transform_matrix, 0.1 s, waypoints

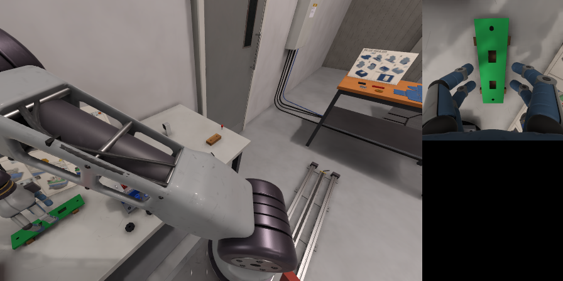R 812 373 44, -1 0 -100, 100 5 -1, 68, tips 19 -42 147, 18 42 147, -18 42 147, -18 -42 147. Base. Camera 258 129 564, 51 -54 -66, -73 -69 0
matrix: -0.055 0.998 -0.009 0.812 0.999 0.055 0.000 0.373 0.001 -0.009 -1.000 0.044; gripper: 0.068; thumb: 0.019 -0.042 0.147; index: 0.018 0.042 0.147; middle: -0.018 0.042 0.147; ring: -0.018 -0.042 0.147
base: 0.000 0.000 0.000

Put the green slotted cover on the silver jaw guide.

matrix: -0.056 0.998 -0.011 0.811 0.998 0.056 -0.001 0.372 0.000 -0.011 -1.000 0.022
